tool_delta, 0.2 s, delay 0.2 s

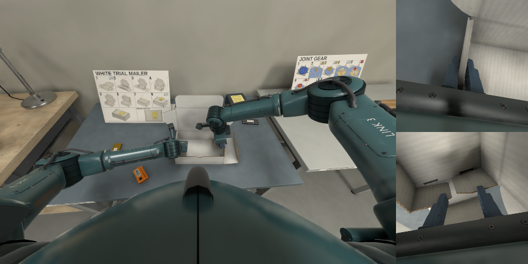R 120 526 392, 27 95 18, -3 -17 98, 52. L -110 562 395, -8 77 63, 99 11 -1, 12. Base. Head 0 50. Camera 602, 0 76 65, 100 0 0

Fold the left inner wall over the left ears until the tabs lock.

R503497509502501500501 L482495524511498505503 B500500500
